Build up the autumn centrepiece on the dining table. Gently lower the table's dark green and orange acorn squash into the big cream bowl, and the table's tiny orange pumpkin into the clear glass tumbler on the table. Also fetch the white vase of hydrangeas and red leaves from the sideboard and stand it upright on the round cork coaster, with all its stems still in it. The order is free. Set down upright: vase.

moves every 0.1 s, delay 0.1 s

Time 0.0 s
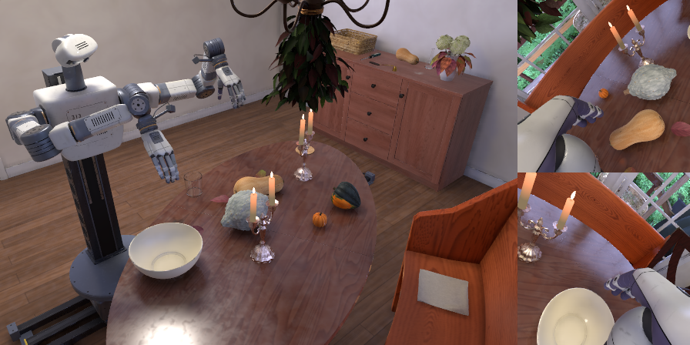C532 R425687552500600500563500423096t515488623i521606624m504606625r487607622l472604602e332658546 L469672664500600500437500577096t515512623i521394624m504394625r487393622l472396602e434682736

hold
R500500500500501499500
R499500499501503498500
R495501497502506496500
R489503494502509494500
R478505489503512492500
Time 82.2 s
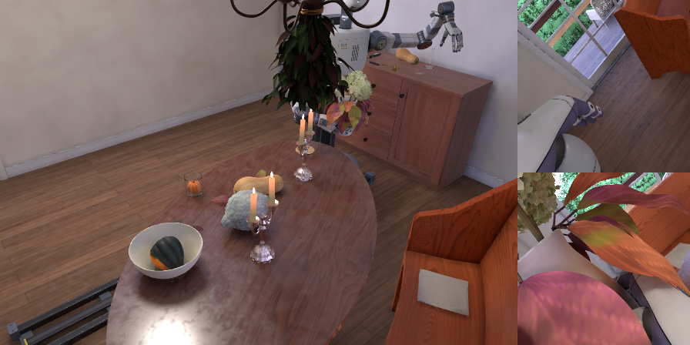C532 R602727736587523544545501410096t515489623i520605624m504601626r487598622l472598606e539684809 L772672861500600500470500596096t515512623i521394624m504394625r487393622l472396602e767682942

B501496463
B501497468
B502498474
B501498479
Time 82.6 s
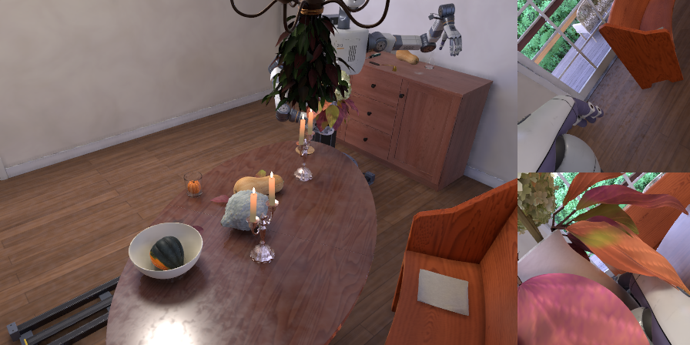C532 R583727738591523535535501406096t514489623i520606624m504601626r487598622l472598606e527684817 L764672846500600500480500598096t515512623i521394624m504394625r487393622l472396602e767682926

B500498484
B501499490
B501500495
hold
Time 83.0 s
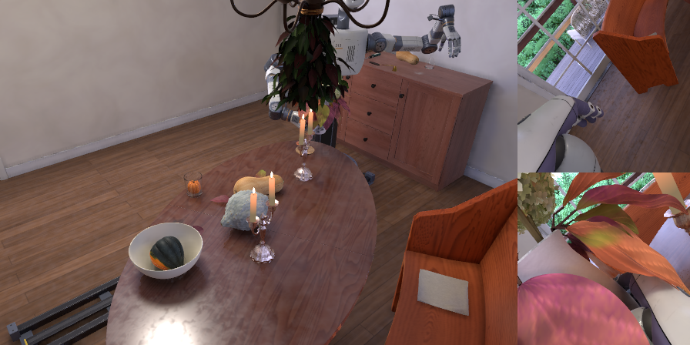C532 R576728739592522532532501405096t514489623i520606624m504601626r487598622l472598606e523684820 L761672841500600500484500599096t515512623i521394624m504394625r487393622l472396602e767682921

hold
hold
hold
hold
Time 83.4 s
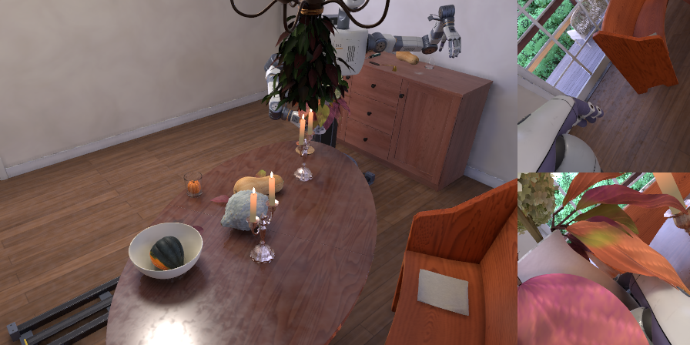C532 R577727740592523532532501405096t514489623i520606624m504601626r487598622l472598606e523684820 L761672841500600500484500599096t515512623i521394624m504394625r487393622l472396602e767682921

hold
hold
hold
R497502502500501500500
R493507502500503500500
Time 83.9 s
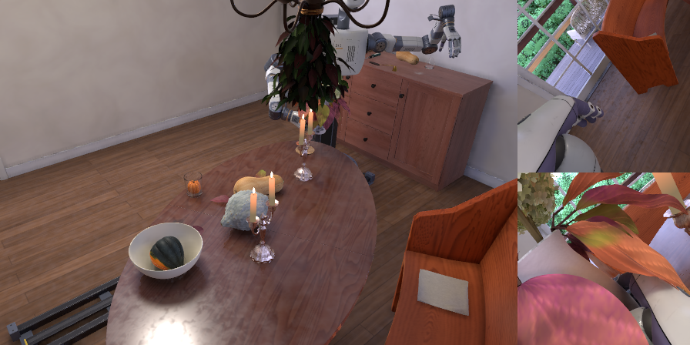C532 R577727740592523532532501405096t514489623i520606624m504601626r487598622l472598606e523684821 L761672841500600500484500599096t515512623i521394624m504394625r487393622l472396602e767682921

R487514503500505499500
R482519503500506499500
R478525503499507499500
R477529501499508499500
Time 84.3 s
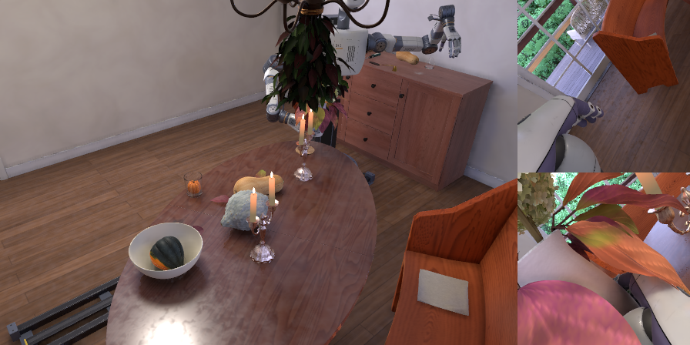C532 R571734740594522525526500403096t514489623i520606624m504601626r487598622l472598606e521688823 L761672841500600500484500599096t515512623i521394624m504394625r487393622l472396602e767682921

R479529500499508499500
R483527500500508499500
R489523501500507499500
R494520501500506499500
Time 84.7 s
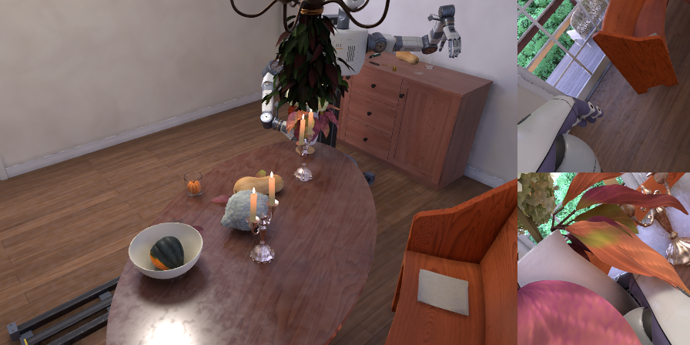C532 R563746740597521515515499401096t514489623i520606624m504601626r486598622l472598606e521696825 L761672841500600500484500599096t515512623i521394624m504394625r487393622l472396602e767682921

R499516501
R500513501
R501509500
R500507500t501530502i500475505m500481500
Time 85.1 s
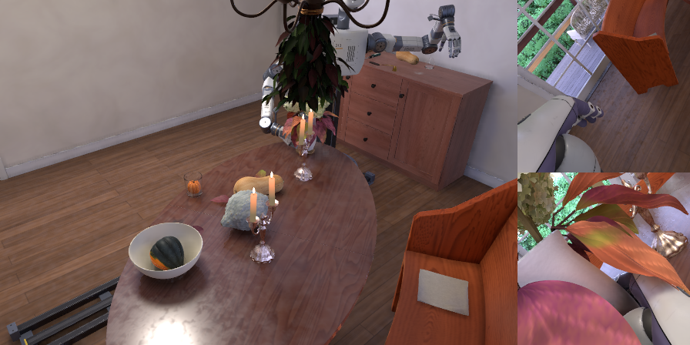C532 R563753740597520511511499401096t514489623i520606624m504601626r486598622l472598606e523701825 L761672841500600500484500599096t515512623i521394624m504394625r487393622l472396602e767682921

R500506501
R500505501
hold
hold
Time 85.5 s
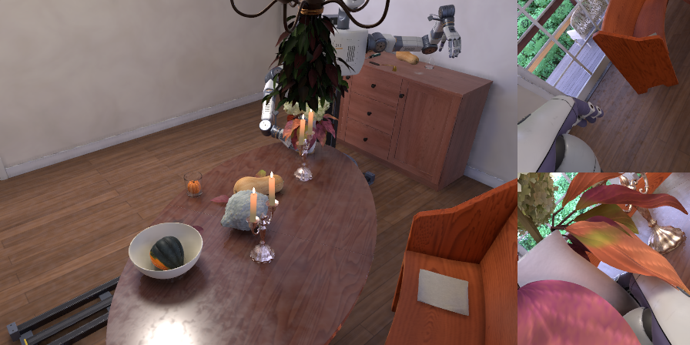C532 R563755740597520511511499401096t514489623i520605624m503601626r486598622l472598606e525703824 L761672841500600500484500599096t515512623i521394624m504394625r487393622l472396602e767682921

hold
R500500501t500515503i500488504m501490501r501497501
Rt500499500i500499500m500499500r500499500
Rt500498500i500502499m500502500r500502500l500502499
Rt500498500i500503498m500504500r500504500l500505497
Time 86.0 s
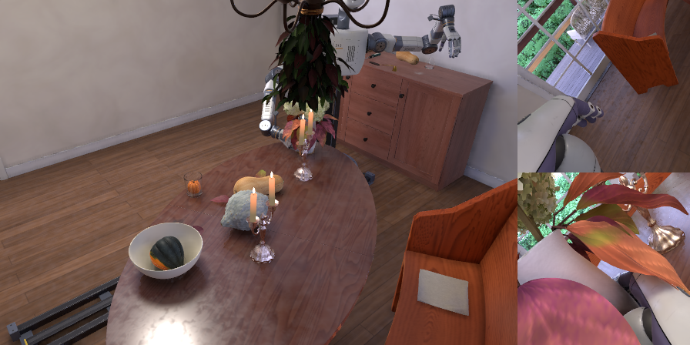C532 R563755740597520511511499401096t515485622i520607623m503602626r486599622l472598605e525703824 L761672841500600500484500599096t515512623i521394624m504394625r487393622l472396602e767682921

Rt500495498i500511493m500510496r501512497l501509495
Rt501487492i501518488m501516491r501521490l499518487
Rt501485490i501513491r501517491l499513490
Rt499493494i501503498m501509494l500508494
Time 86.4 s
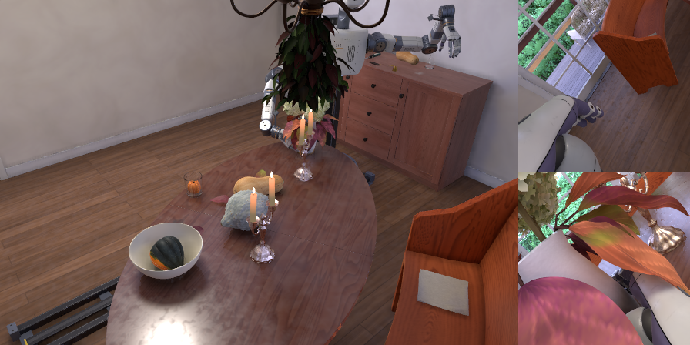C532 R563755740597520511511499401096t515473615i521623613m503617618r487619614l471615594e525703824 L761672841500600500484500599096t515512623i521394624m504394625r487393622l472396602e767682921

Rt500500499l500503498
hold
hold
Rl500501499
